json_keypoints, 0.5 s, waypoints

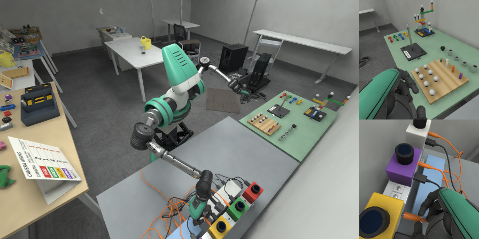R 591 -479 963, 46 20 -87, -35 -85 -38, 3, tips 17 34 107, 18 61 108, 6 43 72, -10 40 63, -22 40 56. L 440 470 990, 44 -20 -88, -42 -91 0, 14, tips 17 -27 107, 17 -68 108, 6 -43 74, -10 -40 66, -21 -39 59. Base. Camera 600 -716 1748, -43 60 -68, 80 60 2
{"right": {"points": [536.1, -502.9, 1067.5, 595.1, -469.5, 967.8, 586.9, -489.2, 959.0], "thumb": [17.0, 33.6, 106.6], "index": [18.3, 60.6, 107.9], "middle": [6.2, 42.9, 72.3], "ring": [-9.7, 40.5, 62.6], "little": [-21.8, 39.8, 56.5]}, "left": {"points": [387.4, 494.3, 1095.4, 433.2, 455.1, 990.2, 447.3, 485.5, 990.4], "thumb": [16.7, -27.0, 106.5], "index": [17.3, -67.9, 108.2], "middle": [6.0, -43.2, 73.8], "ring": [-9.8, -40.0, 66.4], "little": [-21.5, -39.4, 59.0]}, "base": [0.0, 0.0, 0.000]}

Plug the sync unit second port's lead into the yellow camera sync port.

{"right": {"points": [536.3, -501.5, 1063.2, 594.7, -469.4, 962.9, 587.6, -486.5, 955.3], "thumb": [18.5, 44.0, 100.9], "index": [20.3, 48.1, 102.4], "middle": [6.3, 43.8, 72.0], "ring": [-9.6, 40.4, 63.7], "little": [-21.1, 39.8, 57.3]}, "left": {"points": [387.2, 494.1, 1095.5, 433.0, 455.0, 990.4, 447.1, 485.3, 990.5], "thumb": [16.8, -27.1, 106.5], "index": [17.1, -68.1, 108.2], "middle": [6.0, -43.2, 74.0], "ring": [-9.8, -39.9, 66.4], "little": [-21.5, -39.4, 58.8]}, "base": [0.2, 0.0, 0.001]}
